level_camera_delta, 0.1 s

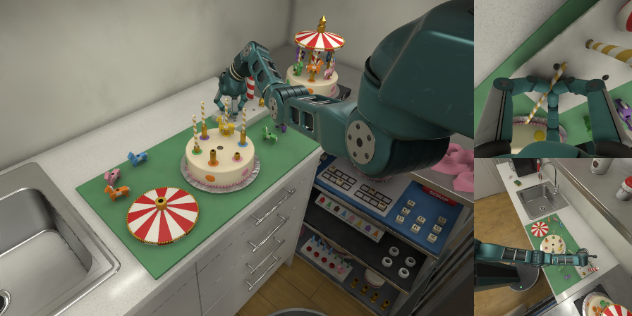R -2 615 929, 0 100 1, 94 0 -35, 5, tips 0 -15 136, 7 4 137, -8 4 137. Base. Camera 654, 2 66 75, 100 -2 0

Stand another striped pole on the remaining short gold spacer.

R499498501500500500495t500505498i496497497m504498497 B500500500
